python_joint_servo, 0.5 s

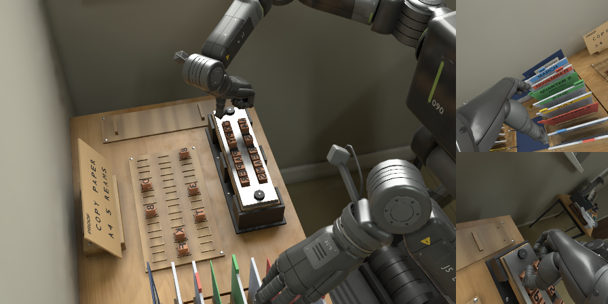R joints 100 49 -114 86 -76 108 13, 410 -362 104, 0 0 -100, -92 -38 0, 21, tips 17 22 107, 17 72 108, 6 43 74, -10 40 66, -22 40 59. L joints 79 37 -40 97 52 -105 37, 551 229 325, -1 0 -100, -100 0 1, 96, tips 15 12 123, 21 -106 124, 4 -106 125, -13 -107 122, -28 -104 102. Torso joints 278. Base. Camera 777 508 1015, -25 -61 -75, -93 37 1
right.servo_j([1.748, 0.859, -1.984, 1.509, -1.322, 1.889, 0.225])
right.gripper.move(0.021)
right.move_thumb(0.017, 0.022, 0.107)
right.move_index(0.017, 0.072, 0.108)
right.move_middle(0.006, 0.043, 0.074)
right.move_ring(-0.010, 0.040, 0.066)
right.move_little(-0.022, 0.040, 0.059)
left.servo_j([1.379, 0.647, -0.695, 1.696, 0.915, -1.836, 0.650])
left.gripper.move(0.096)
left.move_thumb(0.015, 0.012, 0.123)
left.move_index(0.021, -0.106, 0.124)
left.move_middle(0.004, -0.106, 0.125)
left.move_ring(-0.013, -0.107, 0.122)
left.move_little(-0.028, -0.104, 0.102)
torso.move(0.278)
base.move(0.000, 0.000, 0.000)

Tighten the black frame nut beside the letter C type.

right.servo_j([1.724, 0.876, -2.033, 1.479, -1.362, 1.834, 0.151])
right.move_thumb(0.017, 0.022, 0.106)
right.move_middle(0.006, 0.044, 0.073)
left.servo_j([1.379, 0.647, -0.696, 1.696, 0.914, -1.835, 0.649])
